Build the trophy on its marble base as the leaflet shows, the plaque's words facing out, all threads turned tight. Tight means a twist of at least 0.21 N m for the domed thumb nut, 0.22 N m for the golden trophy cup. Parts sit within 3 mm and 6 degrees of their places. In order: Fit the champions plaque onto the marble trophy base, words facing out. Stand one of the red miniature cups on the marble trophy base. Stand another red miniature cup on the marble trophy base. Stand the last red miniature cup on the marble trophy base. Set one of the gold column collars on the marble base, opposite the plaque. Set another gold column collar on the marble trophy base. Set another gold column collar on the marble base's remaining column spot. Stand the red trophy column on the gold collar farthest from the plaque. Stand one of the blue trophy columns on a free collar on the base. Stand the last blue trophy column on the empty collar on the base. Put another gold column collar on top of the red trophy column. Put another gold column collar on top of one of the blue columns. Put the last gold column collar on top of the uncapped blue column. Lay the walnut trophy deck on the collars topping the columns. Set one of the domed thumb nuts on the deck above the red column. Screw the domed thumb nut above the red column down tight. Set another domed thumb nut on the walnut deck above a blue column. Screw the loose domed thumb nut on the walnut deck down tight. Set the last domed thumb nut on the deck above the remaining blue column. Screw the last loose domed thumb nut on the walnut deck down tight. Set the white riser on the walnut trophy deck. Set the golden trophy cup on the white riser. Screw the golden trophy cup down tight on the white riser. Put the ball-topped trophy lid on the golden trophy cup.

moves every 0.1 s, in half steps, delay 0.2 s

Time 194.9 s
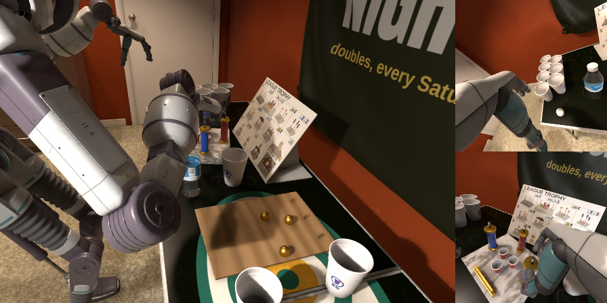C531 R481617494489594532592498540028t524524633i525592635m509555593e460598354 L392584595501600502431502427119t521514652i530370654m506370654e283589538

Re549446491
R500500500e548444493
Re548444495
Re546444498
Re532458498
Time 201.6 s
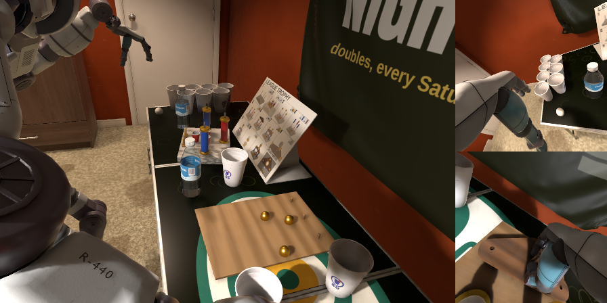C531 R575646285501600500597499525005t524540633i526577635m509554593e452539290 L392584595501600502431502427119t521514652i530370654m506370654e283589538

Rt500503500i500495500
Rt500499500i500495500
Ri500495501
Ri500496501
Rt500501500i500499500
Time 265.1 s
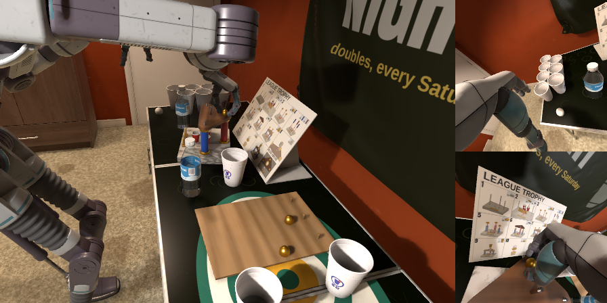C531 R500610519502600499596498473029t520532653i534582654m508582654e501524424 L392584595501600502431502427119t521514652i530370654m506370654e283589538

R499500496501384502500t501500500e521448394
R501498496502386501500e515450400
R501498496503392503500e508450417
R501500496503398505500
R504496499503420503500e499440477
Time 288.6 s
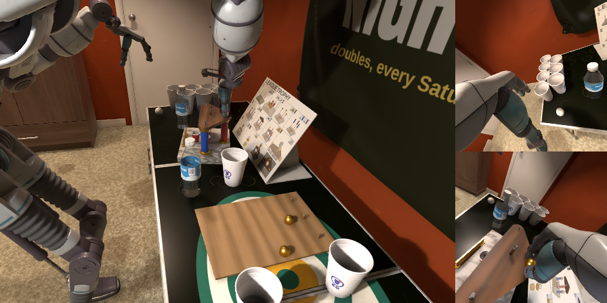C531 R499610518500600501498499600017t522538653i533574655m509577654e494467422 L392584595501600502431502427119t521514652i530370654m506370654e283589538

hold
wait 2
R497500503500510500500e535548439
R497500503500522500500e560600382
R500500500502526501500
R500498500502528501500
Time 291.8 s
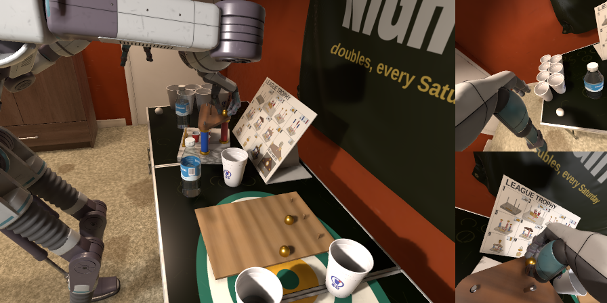C531 R499610519502600500599498489015t520540653i534573654m510579655e503522417 L392584595501600502431502427119t521514652i530370654m506370654e283588538

R498498501499572502500
R497500503500592500500e469552568
R495500503498592499500e469536568
R494498500498562501500
R494498500498528501500
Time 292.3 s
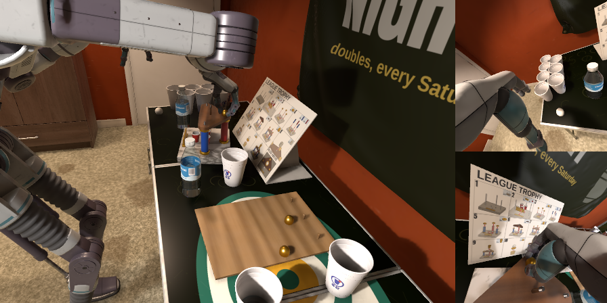C531 R499610519501600500586499449015t520540653i533573654m510579655e499528426 L392584595501600502431502427119t521514652i530370654m506370654e283589538

hold
R492498500t510529489m498480491
Rt508523492i498489496m498483493
Rt503509498i499496499m499493498
Rt500499500i500501500m501500500
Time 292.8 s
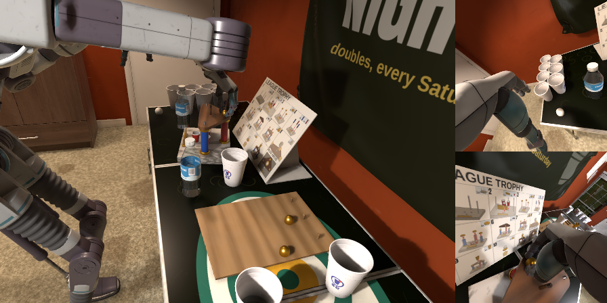C531 R500610519501600499569498428015t519541653i533573654m510580655e497531432 L392584595501600502431502427119t521514652i530370654m506370654e283588538

Rm501501500
Rt500499500
Ri499500499m500500499
Rt500497500i499501499m500501499
Rt501493500i499506499m499505499
Rt502492500i499510500m499507499
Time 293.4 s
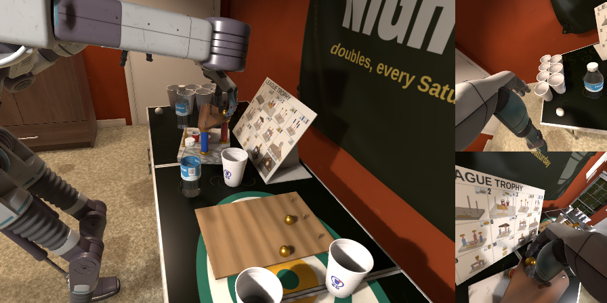C531 R499610519501600499569498427020t519539653i534577654m510583655e496531432 L392584595501600502431502427119t521514652i530370654m506370654e283589538

Ri499510500
Ri500506501m500501500
Ri501500500m500497500
R500502500500494500500t501499500m500496500
R500500500500460500500i500498500e515470477
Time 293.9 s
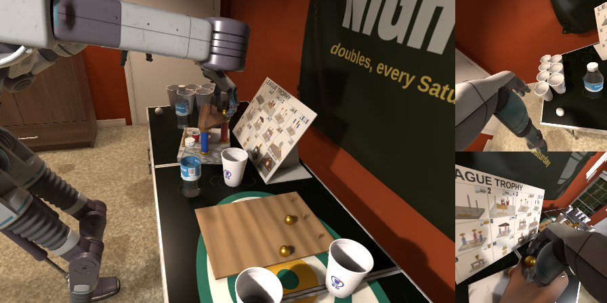C531 R499610519501600499569498427037t521531653i533588654m509589654e496531432 L392584595501600502431502427119t521514652i530370654m506370654e283589538

R498500499502418501500
R499498498500394500500e534434429
R497498495500388500500e531434417
R499500496502388501500e528440406
R499500496502388501500e527446397
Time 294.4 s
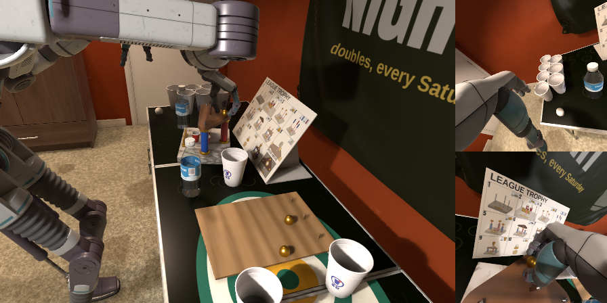C531 R498610520502600499597498478035t522530653i533586654m509586654e501523424 L392584595501600502431502427119t521514652i530370654m506370654e283589538

R500502494502388501500e520452398
R500500494502388501500e515456402
R502498494503392503500e508450419
R501502496503398503500e502438452
R504498499504420501500
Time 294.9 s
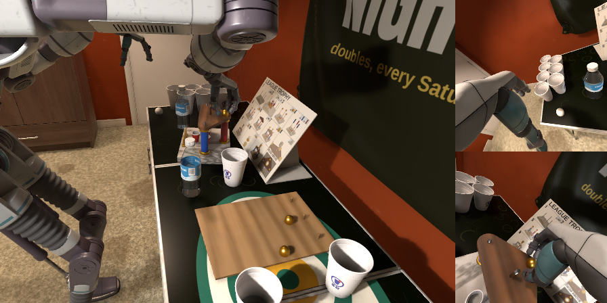C531 R498610519502600500571499570035t522531653i533586654m509586654e507508401 L392584594501600502431502427119t521514652i530370654m506370654e283589538

R504498499502450501500
R502498501501470502500
R502500501501476502500
R500500500501478502500
R502498501499478502500
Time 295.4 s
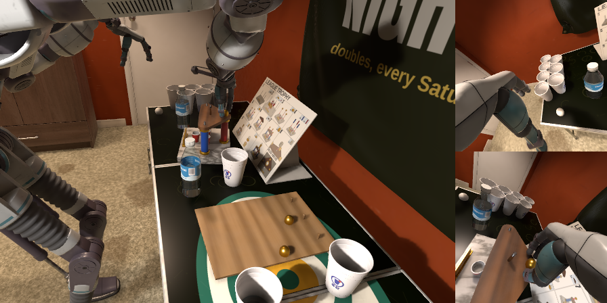C531 R498610519501600501525499597035t522530653i533586654m509586654e506494397 L392584595501600502431502427119t521514652i530370654m506370654e283589538

R500500500499476502500
R499500502500476500500
R497502503500476500500
R502500501500482500500e440398616
R504498499
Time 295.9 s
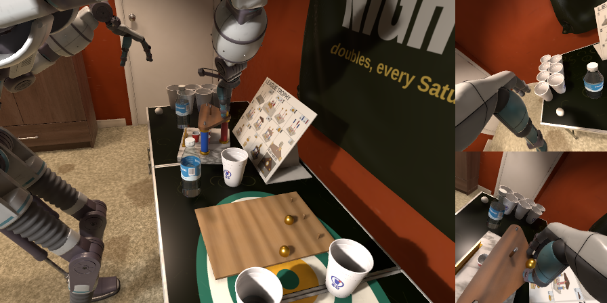C531 R498610519500600502504498600035t522530653i533586654m509586654e502480407 L392584595501600502431502427119t521514652i530370654m506370654e283589538

R503502497498498499500
hold
hold
R499500498e504506495
R499502496i500499500m500499500e505506489
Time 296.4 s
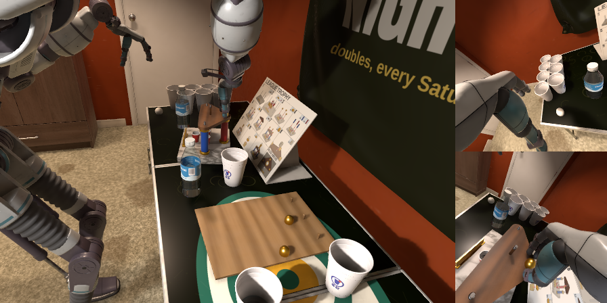C531 R499610518500600501497499600035t521530653i533586654m509586654e494467423 L392584594501600502431502427119t521514652i530370654m506370654e283588538

Rt500504500i500495500m500495500e505506489
Rt500507500i500492500m500492500
Rt500510500i500490500m500490500
Rt500510500i500490500m500490500
Rt500508500i500495500m500501499
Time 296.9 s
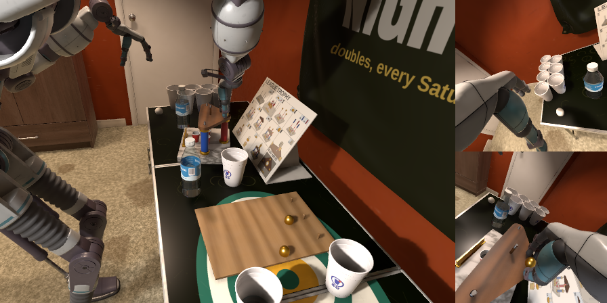C531 R499610518500600501497499600025t522535653i533580655m509581655e495468421 L392584594501600502431502427119t521514652i530370654m506370654e283589539

Rt500505498i500498499m499496498
R499502498t502517494i499494497m499491495
Rt503523491i498489495m499485494
Rt502519493i498490496m500488495
Rt502518494i498490497m500487496
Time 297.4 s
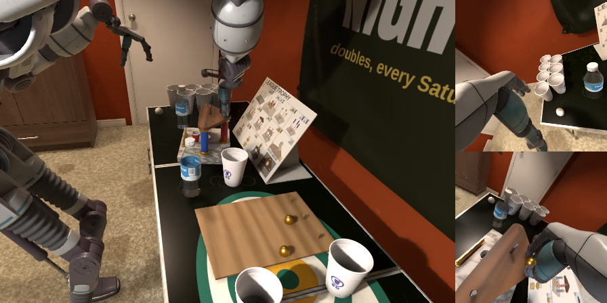C531 R499610518500600501497499600016t521540653i534576654m509579654e495468421 L392584595501600502431502427119t521514652i530370654m506370654e283589538

hold
hold
R496500501500510500500t502521493i498490497m499487495
R496500501499522502500t503524492i498488496m499486494e557598386
R499500498501528502500t503523493i499492497m499489495
R499500498502528501500t505525492i498490497m500487495
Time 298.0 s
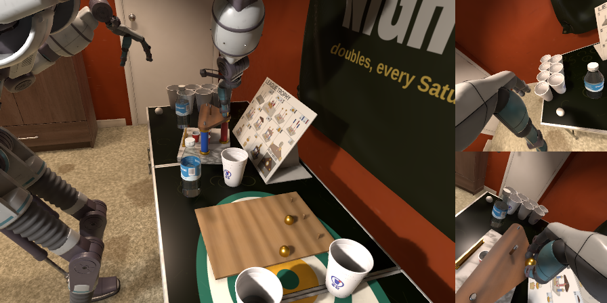C531 R499610518500600501502499600016t520539652i533574654m509577655e498472416 L392584595501600502431502428119t521514652i530370654m506370654e283589538

R498500499500530500500t506527490i498489496m499485493
R499500502500528500500t507527490i497487496m499483493
R499500502500520500500i497487495
Rt509528490
hold
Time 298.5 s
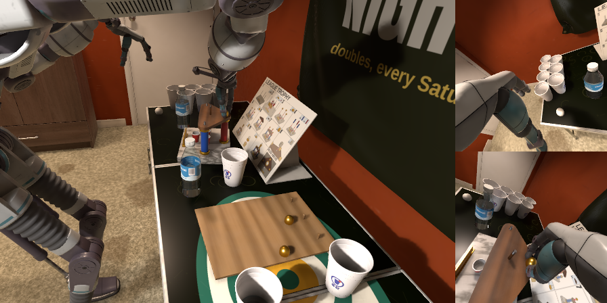C531 R499610518500600501526499597014t517540652i534573654m508578655e506495396 L392584595501600502431502427119t521514652i530370654m506370654e283589538

hold
R498500501500532500500e504540487
R498500501500558500500t511528490
R498500499502548499500
R498500499
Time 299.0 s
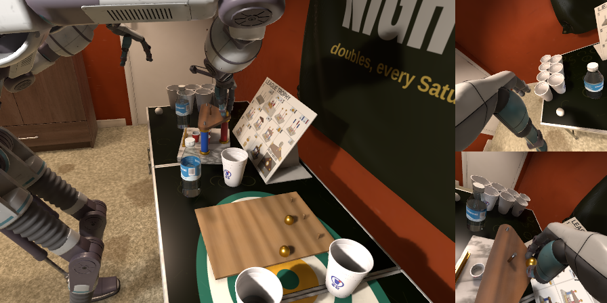C531 R498610518500600501541499591014t516541652i534573654m508578655e507499394 L392584595501600502431502427119t521514652i530370654m506370654e283588538

Rt513528489m499482492
hold
R498498499500506500500
R498498501500532500500e499514516
R498498501500556500500
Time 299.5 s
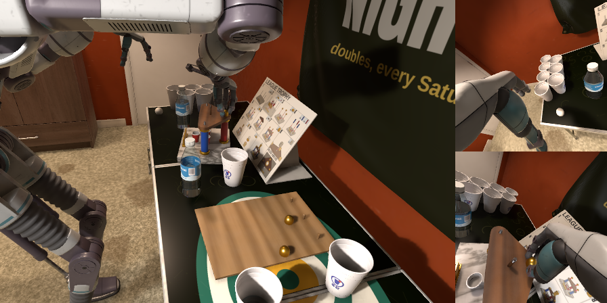C531 R498610518501600501553498585014t517541652i534573654m508578655e507506393 L392584595501600502431502427119t521514652i530370654m506370654e283588538

R498498501500546500500
Rt515528490
hold
hold
Rt508514496i498493498m500491497
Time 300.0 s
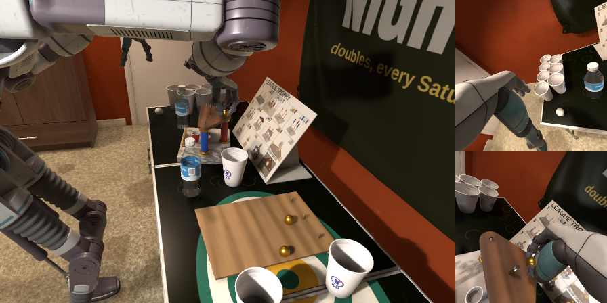C531 R498610518501600501574498567014t517541652i534573654m508579655e507511396 L392584595501600502431502427119t521514652i530370654m506370654e283588538

Rt499500500i500499500m500499500
Ri500501500m500501500
Rt500499500
Ri500501499m500500499
Rt501499500m500500499
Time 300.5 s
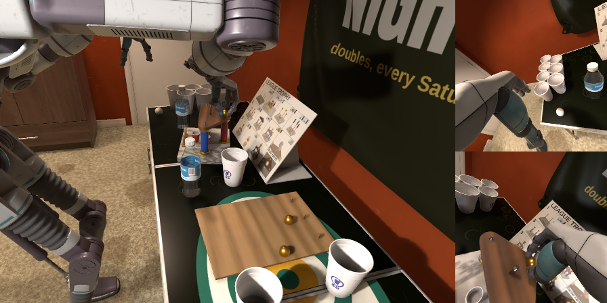C531 R498610518501600501574498567017t516540652i534575654m507581656e507511397 L392584595501600502431502427119t521514652i530370654m506370654e283588538

Rt501495500i500505500m500504500
Rt503490500i500510500m501507499
Rt504492500i499512500m502508499
Rt503495501i499506501m501503500
Rt502499501m501499500
Rm500497500
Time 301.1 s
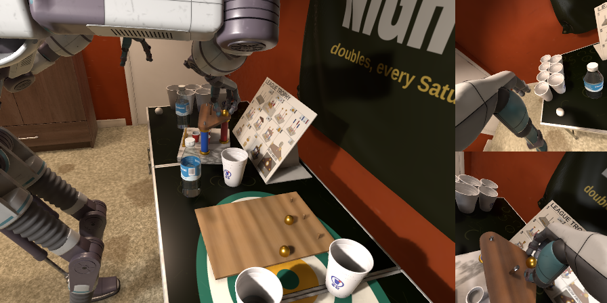C531 R498610518501600501575498567036t519531652i534586654m509588654e507511397 L392584595501600502431502427119t521514652i530370654m506370654e283588538

Ri500499500
Rt501500500
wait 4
R501502498
hold
hold
hold
R506500500
R512500502t500501500i500498500m500499500
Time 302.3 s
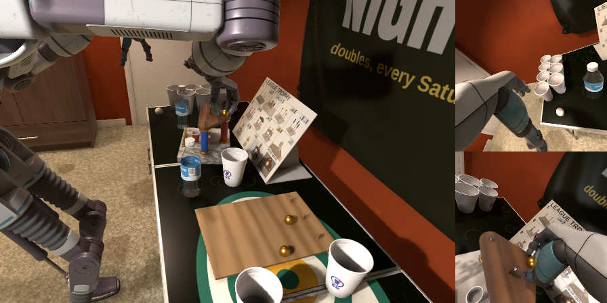C531 R498610518501600501575499567035t522531653i533586655m509586654e507511397 L392584595501600502431502427119t521514652i530370654m506370654e283588538

R510500501t500505500i500494500m500495500
Rt500508500i500491500m500492500
Rt500511500i500489500m500489500
Rt500511500i500494500m500489500
Rt500498500i500499500m500495500
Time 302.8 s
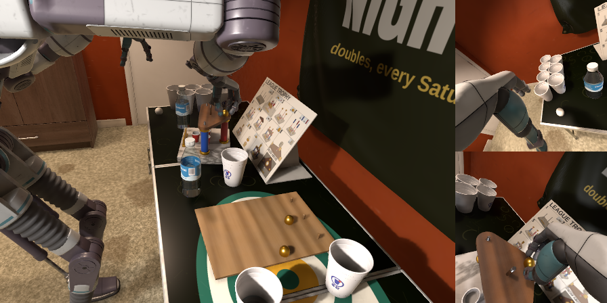C531 R500610518501600501575499567024t522535653i534579655m509580654e507511396 L392584595501600502431502427119t521514652i530370654m506370654e283588538

Rt500506498i499494498m500498499
Rt502518494i498489496m499493496
Rt502526492i498486496m499491495
Rt503525492
Ri498487496m500491496
Rt503525492
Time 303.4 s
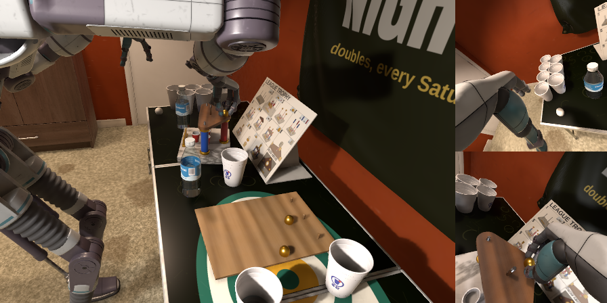C531 R500610518501600501575499567017t521538653i534576655m508574654e507511396 L392584595501600502431502427119t521514652i530370654m506370654e283588538

Ri498486495
Rt504526492m499490496
Rt504526491
R500500500500506500500t504527491i497486495e500496508
R500500500500536500500t504528490i497485495m500490495e498508529
R499500502500562500500m500489495
R499500502500548500500t506531489i497484494m499487494
R500500500498520499500t509532488
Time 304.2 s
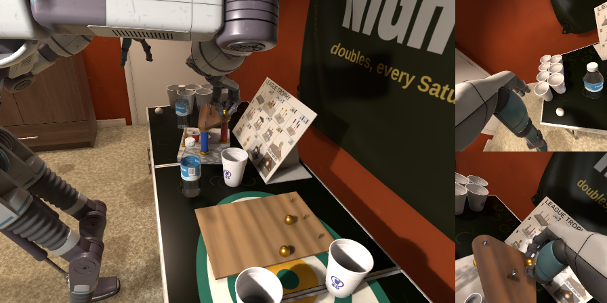C531 R500610518501600501584499553016t519538653i535575655m509575654e507511398 L392584594501600502431502427119t521514652i530370654m506370654e283589538

Rt511532489m499485493
hold
R502500501500506500500
R499500502500532500500t512531488i496484494e495508532
R499500502500556500500
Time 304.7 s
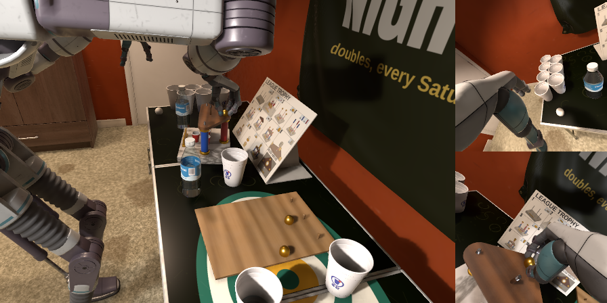C531 R499610518501600501592499540015t517539653i535574655m509575654e506515403 L392584594501600502431502427119t521514652i530370654m506370654e283589538

R499500502498544499500
Rt515531489
R502500501500504500500
hold
R500500500500508500500t518531488i495485494m499485493
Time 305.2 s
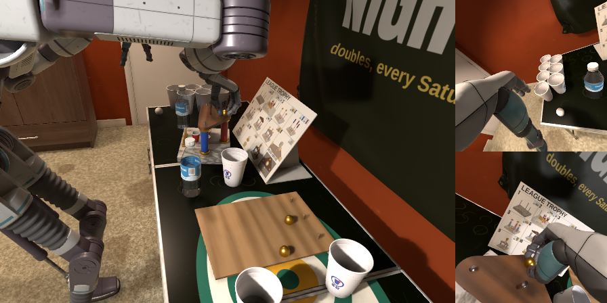C531 R499610518502600500599498514014t514540652i536573654m509575654e505518410 L392584595501600502431502427119t521514652i530370654m506370654e283588538

R500500500500534500500e493510531
R499500502499556502500
R500500500498544501500
R501500498498520499500
Rt516530489m498481492
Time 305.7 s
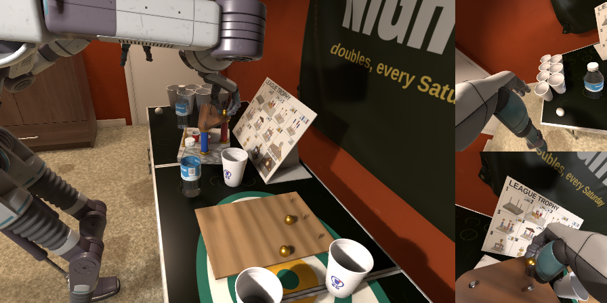C531 R499610519501600500599499490014t518540652i535572654m509577655e503521415 L392584595501600502431502427119t521514652i530370654m506370654e283588538

hold
R501500496500506500500
R501500498500526500500t517531488
R499500498500544500500e487522536
R498500499500536500500
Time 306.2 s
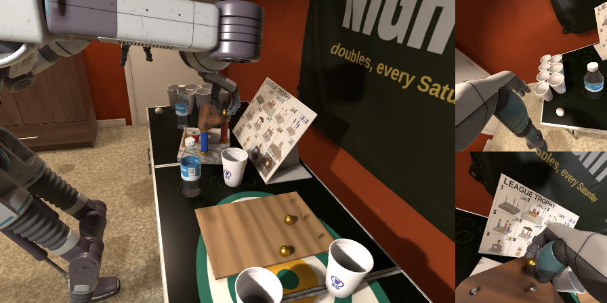C531 R499610519502600500599498485014t517540652i535572654m508577655e503522418 L392584595501600502431502427119t521514652i530370654m506370654e283589538

R499500498t519531488m499480491
hold
hold
R499500498500528500500t520531488
R499500498499548502500
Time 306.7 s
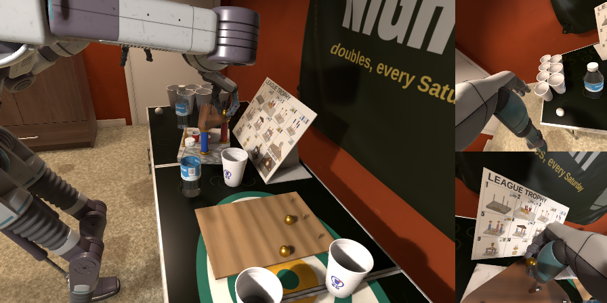C531 R499610519502600500594498467014t517540652i535572654m508578655e501525422 L392584595501600502431502427119t521514652i530370654m506370654e283588538

R499500498499538502500e488520528
Rt493524491m500482493
R489498495500504500500t489516493i498490496
R486500498500502500500i498489496m500485494
R486500498i498488496m499484493
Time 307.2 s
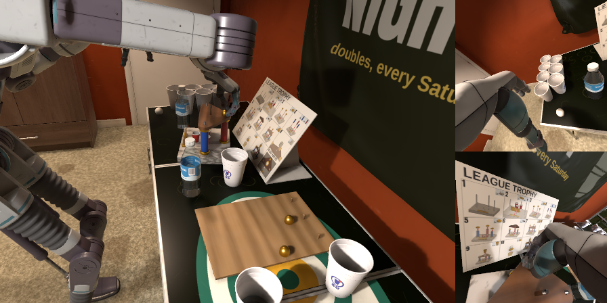C531 R501610519501600500585499447000t537555649i533569653m508574654e499528426 L393584595501600502431502428119t521514652i530370654m506370654e283588538

Rt492514494i498488496m499484493
Rt491506498i499495498m500490495
Rt490488503i501507500m501502498
Rt489476505i501516501m501510500
Rt488473505i501513501m500511500
Rt486473504i500511501m500510501
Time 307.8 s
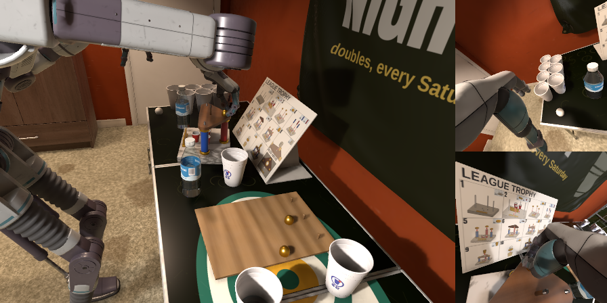C531 R501610519502600499584498446000t537554649i533570653m509576654e499529427 L392584595501600502431502427119t521514652i530370654m506370654e283588538

Rt490490500m500504500
Rt495499500i500502500m500501500
R502502501500492500500t498504500m500499500
R500500500500454500500
R498502499500414500500t501504500m500499500e527452439
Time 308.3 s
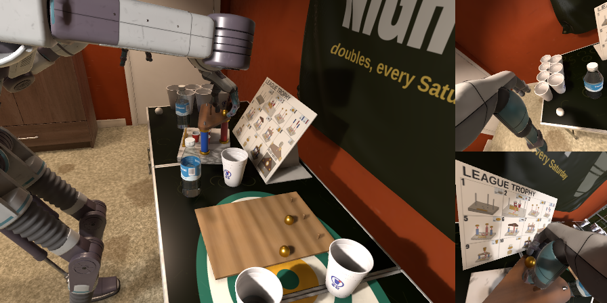C531 R499610519502600499584498446040t521526653i533586654m509587654e499529427 L392584594501600502431502427119t521514652i530370654m506370654e283588538

R497502495500392500500
R498502493500386500500e529440404
R500502494500386500500
R501502496502394501500e516454405
R501500498502432501500t498499499
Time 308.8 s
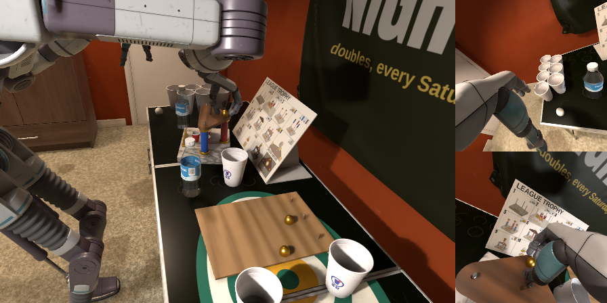C531 R499610519502600500599498515033t523532653i534585654m509586654e505518411 L392584594501600502431502428119t521514652i530370654m506370654e283589538

R502500499502472501500t497498500
Rt499499500
hold
R500498500502500501500
R498490499
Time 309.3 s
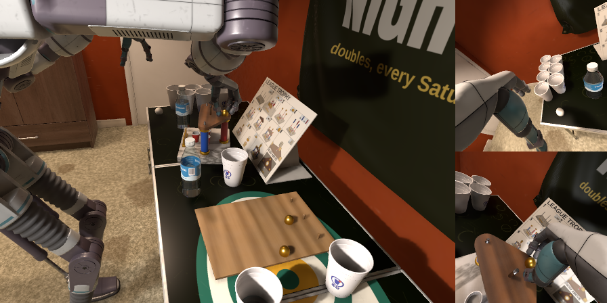C531 R499610518502600500579499561034t521531653i534585654m509586654e507511399 L392584595501600502431502427119t521514652i530370654m506370654e283589538

R501476498
R503456489e501468484
R507444475t500498500i500502500m500501500e502456467
R518456447t500496500i500504500m500503500e502462438
R525484418499498502500e501480413
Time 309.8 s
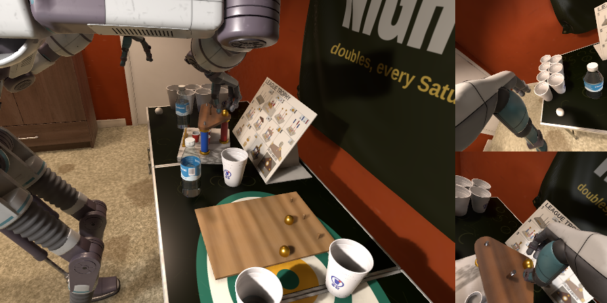C531 R499605518501600501579498561035t521531653i534585654m509586654e507509397 L392584595501600502431502427119t521514652i530370654m506370654e283589538

R535510391e497494391
R539526378500498500500e491504376
R540532372500498500500e482508371
R538532374e475508374
R537532375e470506378
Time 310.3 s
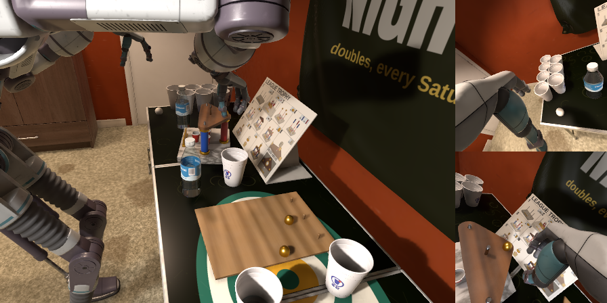C531 R506602496502600501578498562042t521527653i534589654m509589654e507504373 L392584595501600502431502428119t521514652i530370654m506370654e283589538

R536534373499498502500e463506380
R538532374e456504382
R540532374498498499500e452504389
R538534374498498499500e448504397
R538534374500498500500e437518389
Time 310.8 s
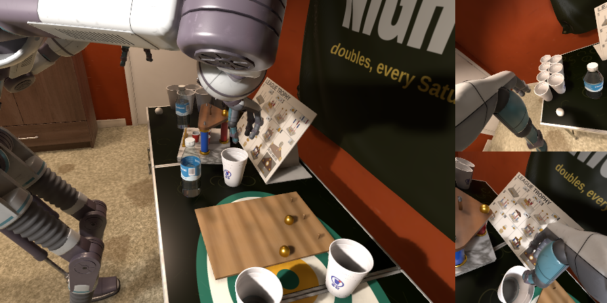C531 R516611462501600502577498563042t521527653i534589654m509589654e498506340 L392584595501600502431502427119t521514652i530370654m506370654e283589538

R540532374e432526394
R539534372500498500500e431524408
R540532374e430520414
R537532375500498500500e431516423
R538534374e433520432
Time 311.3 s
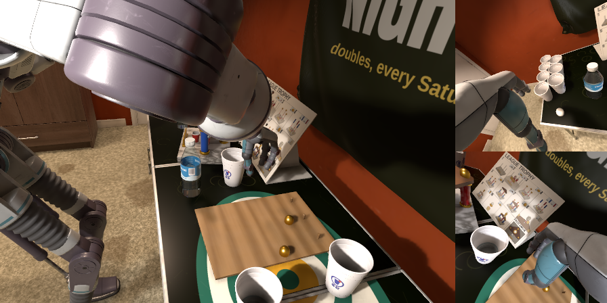C531 R526619429501600501576498565042t521527653i534589654m509589654e482510313 L392584595501600502431502427119t521514652i530370654m506370654e283589538

R540532374500498500500e438512442
R538534374e443512452
R539532378e451508460
R534540393e464514473
R527546416498498499500e479518485
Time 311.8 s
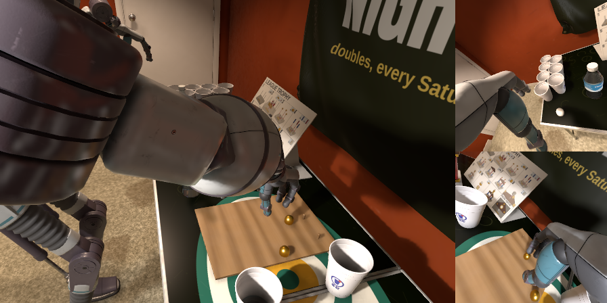C531 R537628396501600502575498566042t521527653i534589654m509589654e465514295 L392584595501600502431502427119t521514652i530370654m506370654e283589538

R517542449e491520495
R508534473e496520499
R501520490e503510503
R501506498e500504500
hold
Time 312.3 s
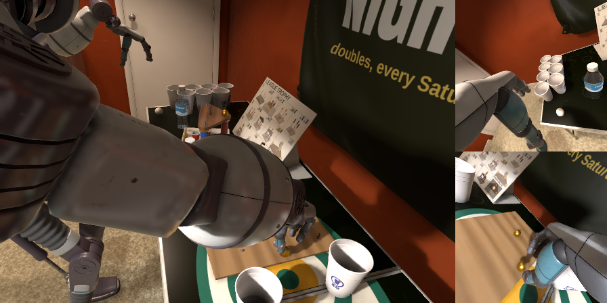C531 R543638377501600501574498567042t521527653i534589654m509589654e460518292 L392584595501600502431502427119t521514652i530370654m506370654e283588538

hold
R496514507
R492530514
R492538512
R498532508
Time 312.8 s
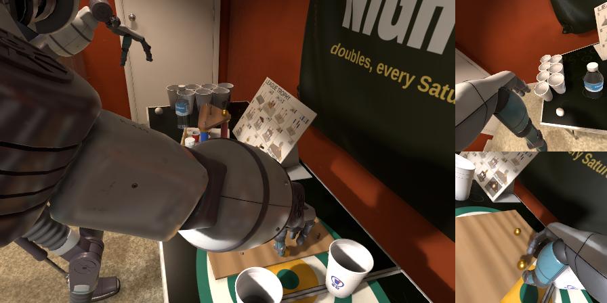C531 R542640377501600501574498567042t521527653i534589654m509589654e460519292 L392584595501600502431502427119t521514652i530370654m506370654e283589538

R499520502
hold
hold
Rt501503500i500499500m500498500
Rt501507500i500495500m500495500
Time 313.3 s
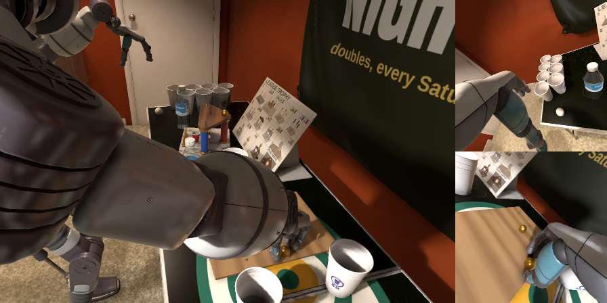C531 R541647379501600501574498567042t521527653i534589654m509589654e462523294 L392584595501600502431502427119t521514652i530370654m506370654e283589538

Rt501510500i500492500m500491500
Rt500511500i500490500m500490500
Rt500510500i500489500m500489500
Rt500503500i500495500m500495500
Rt500497500i500495500m500500499
